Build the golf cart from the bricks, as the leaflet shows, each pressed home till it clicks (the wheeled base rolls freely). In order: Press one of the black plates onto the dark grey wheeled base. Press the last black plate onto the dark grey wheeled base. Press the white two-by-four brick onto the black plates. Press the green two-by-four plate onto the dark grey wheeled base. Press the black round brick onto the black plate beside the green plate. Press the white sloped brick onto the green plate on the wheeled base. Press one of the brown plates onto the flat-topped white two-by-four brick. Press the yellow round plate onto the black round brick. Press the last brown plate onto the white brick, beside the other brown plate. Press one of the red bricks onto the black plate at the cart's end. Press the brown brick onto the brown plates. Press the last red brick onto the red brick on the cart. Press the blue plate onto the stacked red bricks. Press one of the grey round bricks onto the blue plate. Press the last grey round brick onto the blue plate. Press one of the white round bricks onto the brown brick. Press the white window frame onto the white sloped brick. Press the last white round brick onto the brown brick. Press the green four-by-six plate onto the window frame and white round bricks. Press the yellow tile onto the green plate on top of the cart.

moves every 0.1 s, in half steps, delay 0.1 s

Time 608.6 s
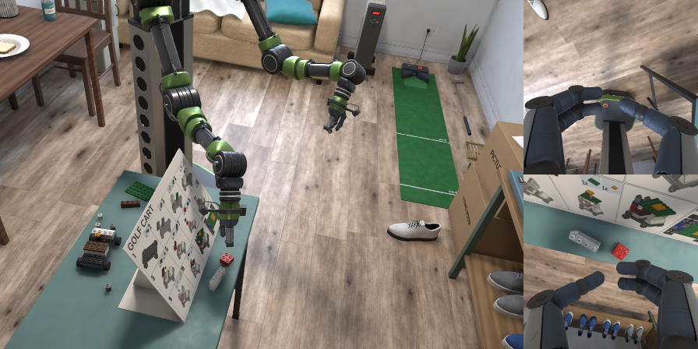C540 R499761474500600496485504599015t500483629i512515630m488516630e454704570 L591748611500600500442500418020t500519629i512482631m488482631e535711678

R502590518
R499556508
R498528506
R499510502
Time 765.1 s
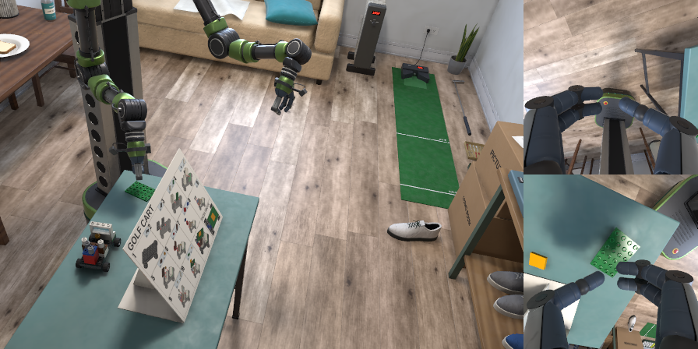C540 R419770548499600501472499596015t500483629i512516631m488515630e363722633 L540737618500600500447500415020t500519629i512482631m488482631e481701681

R500558504
R499530502
R499512502
hold
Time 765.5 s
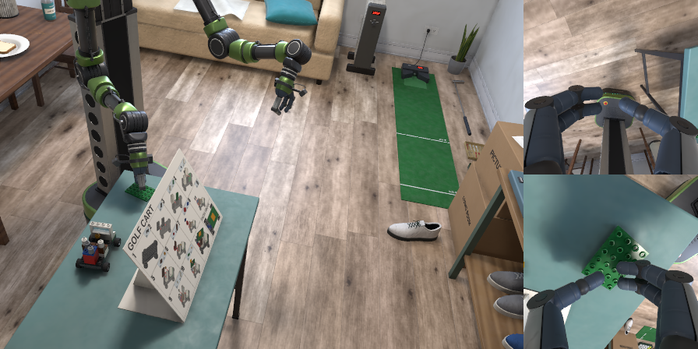C540 R420780549500600500469500595015t500483629i512516631m488515630e361721634 L541737618500600500447500415020t500519629i512482631m488482631e481701681

hold
hold
R497510501500498500500
R497518501
R497524501
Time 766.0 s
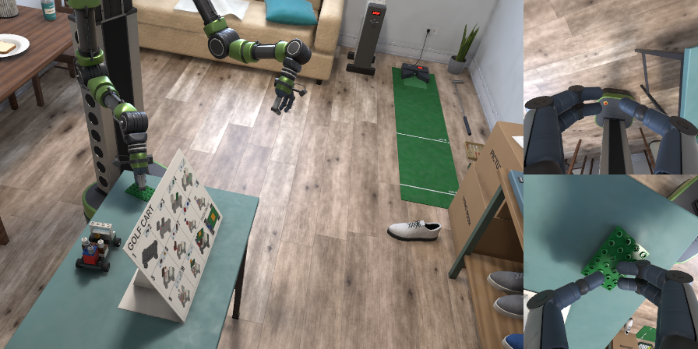C540 R420781549500600500469500595015t500483629i512516631m488515630e361721634 L540737618500600500447500415020t500519629i512482631m488482631e481701681

R497522501500498500500
R497520501
R499514502
R499508502
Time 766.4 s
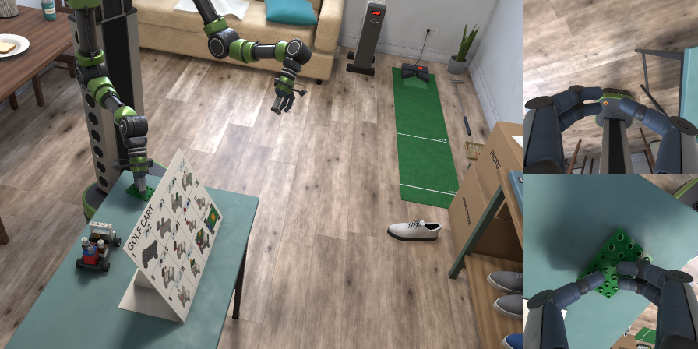C540 R420785549500600501468499595015t500483629i512516631m488515630e362721634 L540737618500600500447500415020t500519629i512482631m488482631e481701681

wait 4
R497500501
Ri500501500
R498502499
hold
Ri500501501
hold
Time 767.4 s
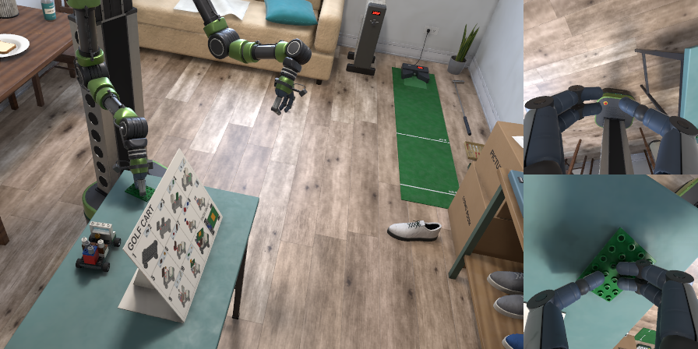C540 R420786549500600501468499595015t500483629i512516630m488515630e362721634 L540737618500600500447500415020t500519629i512482631m488482631e481701681

Rm500501500
Rt500504500i500497501m500497501
Rt500505500i500496500m500496500
Rt500500501i500496500
Rt500501499i500499499m500499499
Rt500503498i500498499m500498499
hold
Rt500504498i500497498m500497498
hold
Rt500504498i500496498m500496498
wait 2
R497478501
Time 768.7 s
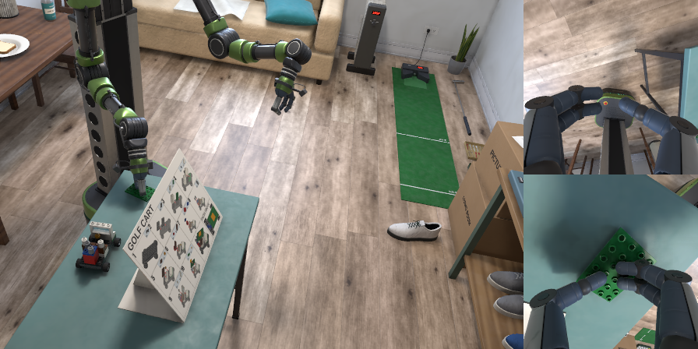C540 R420786549500600501468500595011t500486628i512515631m488514631e362721634 L540737618500600500447500415020t500519629i512482631m488482631e481701681

R496452500498504499500
R490412498498514499500
R483386494500528500500
R476372474500540500500
